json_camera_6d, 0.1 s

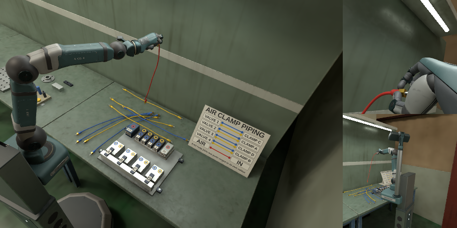R -65 -349 1078, 43 -2 90, 78 -50 -38, 2, tips 19 34 106, 18 57 108, 6 45 62. Base. Camera 1156, 9 -71 -70
{"arm": {"position": [-0.065, -0.349, 1.078], "rotation": [-0.460, -0.866, 0.198, 0.778, -0.500, -0.381], "gripper": 0.002, "thumb": [0.019, 0.034, 0.106], "index": [0.018, 0.057, 0.108], "middle": [0.006, 0.045, 0.062]}, "base": [0.000, 0.000, 0.000]}

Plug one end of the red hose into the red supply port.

{"arm": {"position": [-0.118, -0.347, 1.077], "rotation": [-0.462, -0.883, 0.086, 0.798, -0.456, -0.393], "gripper": 0.000, "thumb": [0.021, 0.054, 0.093], "index": [0.023, 0.038, 0.094], "middle": [0.006, 0.045, 0.062]}, "base": [0.000, 0.000, 0.000]}
